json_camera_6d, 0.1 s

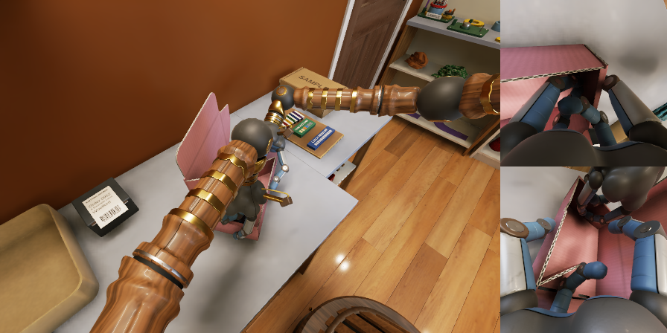R -2 29 707, -40 90 -16, -89 -34 29, 195, tips 0 -79 179, 72 0 179, -3 136 163, 26 0 113. L -45 164 625, -17 78 60, 53 59 -61, 14, tips 0 21 184, 13 -1 179, 1 -13 178, 27 0 109. Base. Camera 623, -1 -64 -77
{"right": {"position": [-0.002, 0.029, 0.707], "rotation": [-0.209, -0.260, -0.943, -0.893, -0.342, 0.292], "gripper": 0.195, "thumb": [0.000, -0.079, 0.179], "index": [0.072, 0.000, 0.179], "middle": [-0.003, 0.136, 0.163], "ring": [0.026, 0.000, 0.113]}, "left": {"position": [-0.045, 0.164, 0.625], "rotation": [0.828, -0.216, 0.517, 0.532, 0.591, -0.606], "gripper": 0.014, "thumb": [0.000, 0.021, 0.184], "index": [0.013, -0.001, 0.179], "middle": [0.001, -0.013, 0.178], "ring": [0.027, 0.000, 0.109]}, "base": [0.000, 0.000, 0.000]}

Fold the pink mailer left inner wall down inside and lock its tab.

{"right": {"position": [-0.003, 0.033, 0.706], "rotation": [-0.203, -0.253, -0.946, -0.901, -0.329, 0.281], "gripper": 0.181, "thumb": [0.000, -0.053, 0.176], "index": [0.072, 0.000, 0.179], "middle": [-0.001, 0.127, 0.170], "ring": [0.025, -0.001, 0.113]}, "left": {"position": [-0.045, 0.172, 0.635], "rotation": [0.829, -0.228, 0.511, 0.535, 0.590, -0.605], "gripper": 0.000, "thumb": [0.000, 0.010, 0.180], "index": [0.010, 0.000, 0.177], "middle": [0.000, -0.010, 0.177], "ring": [0.025, 0.000, 0.116]}, "base": [0.000, 0.000, 0.000]}
